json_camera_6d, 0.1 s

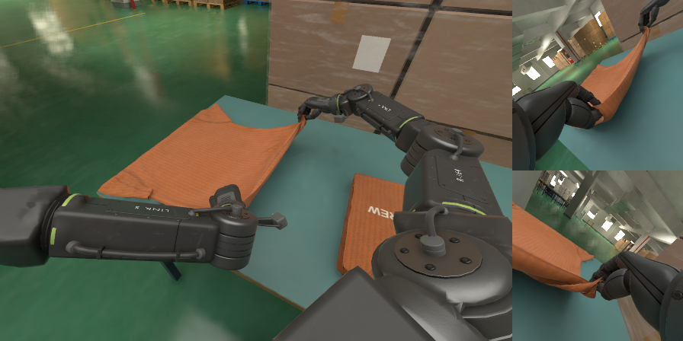R 162 -177 776, -38 50 78, -70 -71 11, 0, tips 7 44 100, 19 44 105, 2 51 108, -10 40 102, -23 42 92. L -42 88 514, 8 45 89, 33 83 -45, 0, tips 13 -45 99, 18 -52 106, 2 -43 104, -11 -42 103, -23 -43 92. Base. Head -35 45. Camera 559, 0 -70 -71
{"right": {"position": [0.162, -0.177, 0.776], "rotation": [-0.603, 0.502, -0.620, -0.699, -0.707, 0.108], "gripper": 0.000, "thumb": [0.007, 0.044, 0.100], "index": [0.019, 0.044, 0.105], "middle": [0.002, 0.051, 0.108], "ring": [-0.010, 0.040, 0.102], "little": [-0.023, 0.042, 0.092]}, "left": {"position": [-0.042, 0.088, 0.514], "rotation": [0.942, -0.324, 0.084, 0.326, 0.830, -0.453], "gripper": 0.000, "thumb": [0.013, -0.045, 0.099], "index": [0.018, -0.052, 0.106], "middle": [0.002, -0.043, 0.104], "ring": [-0.011, -0.042, 0.103], "little": [-0.023, -0.043, 0.092]}, "base": [0.000, 0.000, 0.000], "head": [-0.611, 0.787]}

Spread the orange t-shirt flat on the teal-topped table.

{"right": {"position": [0.163, -0.177, 0.776], "rotation": [-0.602, 0.502, -0.621, -0.699, -0.706, 0.108], "gripper": 0.000, "thumb": [0.017, 0.068, 0.084], "index": [0.016, 0.026, 0.095], "middle": [0.004, 0.036, 0.099], "ring": [-0.010, 0.040, 0.103], "little": [-0.023, 0.042, 0.092]}, "left": {"position": [-0.041, 0.088, 0.513], "rotation": [0.942, -0.324, 0.085, 0.326, 0.830, -0.453], "gripper": 0.000, "thumb": [0.017, -0.066, 0.085], "index": [0.016, -0.028, 0.096], "middle": [0.004, -0.037, 0.100], "ring": [-0.011, -0.042, 0.103], "little": [-0.023, -0.043, 0.092]}, "base": [-0.012, -0.007, 0.000], "head": [-0.610, 0.786]}
